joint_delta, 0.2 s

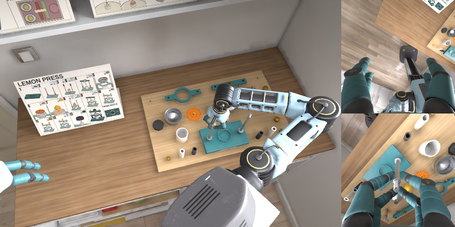R joints 75 103 -88 133 -96 79 -167, 308 -384 1048, 0 0 -100, 95 30 0, 4, tips 19 -12 129, 19 9 129, -19 4 128, -19 -5 128. L joints 160 35 -129 73 -42 115 -61, 412 260 1467, 0 0 -100, 0 -100 0, 112, tips 19 66 131, 19 -66 131, -19 -66 131, -19 66 131. Torso joints 835. Base. Camera 98 81 2047, 33 -32 -89, -69 -72 0

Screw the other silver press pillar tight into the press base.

R534521465517496505796496t500514494i500478488m500482489r500518489 L500501500501500500500500 B500500500
